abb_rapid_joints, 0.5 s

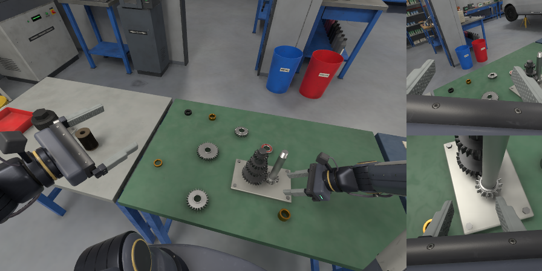R joints 1 32 -23 111 48 51 44, 436 -181 83, 13 67 -73, 98 -19 0, 60. L joints 29 -43 -23 136 63 68 54, 278 278 393, 89 -45 -7, -45 -84 -30, 110. Torso joints 539. Base. Camera 47 20 700, 64 17 -75, 26 -97 0
T_ROB_R: MoveAbsJ [1.1,31.7,-22.6,111.0,47.7,51.3,44.0], vmax, fine, tool0;
T_ROB_R: g_MoveTo 60.0;
T_ROB_L: MoveAbsJ [29.0,-43.1,-23.1,135.9,62.7,68.4,53.8], vmax, fine, tool0;
T_ROB_L: g_MoveTo 110.0;
Set_torso [538.5];
Set_base [0.0,0.0,0.0];

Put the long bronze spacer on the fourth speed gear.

T_ROB_R: MoveAbsJ [5.8,20.2,-24.1,132.2,57.6,37.3,34.4], vmax, fine, tool0;
Set_base [0.1,0.1,0.0];
